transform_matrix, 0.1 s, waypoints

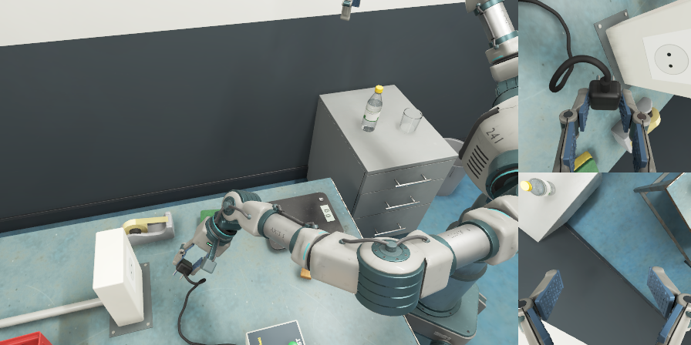R 552 -270 1197, 0 0 -100, 0 100 0, 96. L 651 511 881, 47 40 -79, 81 15 56, 35. Base. Camera 317 835 1650, 29 -63 -72, -90 -44 2
right matrix: -1.000 0.001 -0.001 0.552 0.001 1.000 -0.001 -0.270 0.001 -0.001 -1.000 1.197; gripper: 0.096
left matrix: -0.344 0.812 0.471 0.651 0.905 0.153 0.397 0.511 0.250 0.563 -0.788 0.881; gripper: 0.035
base: 0.000 0.000 0.000

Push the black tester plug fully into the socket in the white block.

right matrix: -1.000 0.001 -0.001 0.553 0.001 1.000 0.000 -0.271 0.001 0.000 -1.000 1.196
left matrix: 0.020 0.819 0.573 0.672 0.800 -0.357 0.483 0.526 0.600 0.449 -0.662 0.891; gripper: 0.026
